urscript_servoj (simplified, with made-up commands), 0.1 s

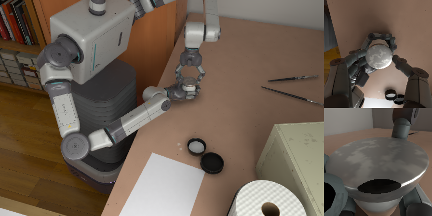R joints 61 34 -66 113 -141 22 -75, 537 136 845, 46 86 -22, 88 -47 0, 0, tips 0 -6 141, 12 5 140, -12 3 141. L joints 136 36 -114 104 -69 79 79, 513 93 917, 0 0 -100, 95 30 0, 57, tips 0 41 145, 12 -33 146, -12 -33 147. Torso joints 133. Camera 919 -801 1728, -36 60 -71, 85 53 1
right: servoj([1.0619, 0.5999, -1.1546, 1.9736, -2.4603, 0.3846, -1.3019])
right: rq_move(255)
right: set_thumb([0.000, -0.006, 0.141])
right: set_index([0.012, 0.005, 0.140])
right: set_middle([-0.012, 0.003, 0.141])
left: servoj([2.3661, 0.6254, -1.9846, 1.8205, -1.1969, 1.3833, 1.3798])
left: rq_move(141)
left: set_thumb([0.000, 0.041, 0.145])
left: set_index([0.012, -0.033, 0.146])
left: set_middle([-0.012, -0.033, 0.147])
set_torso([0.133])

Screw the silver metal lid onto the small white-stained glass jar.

right: servoj([1.0622, 0.6001, -1.1526, 1.9763, -2.4608, 0.3876, -1.3011])
right: set_thumb([0.000, 0.016, 0.128])
right: set_index([0.012, -0.007, 0.136])
right: set_middle([-0.012, -0.011, 0.135])
left: servoj([2.3630, 0.6268, -1.9882, 1.8241, -1.2016, 1.3778, 1.3419])
left: rq_move(171)
left: set_thumb([0.000, 0.029, 0.144])
left: set_index([0.012, -0.025, 0.145])
left: set_middle([-0.012, -0.023, 0.145])
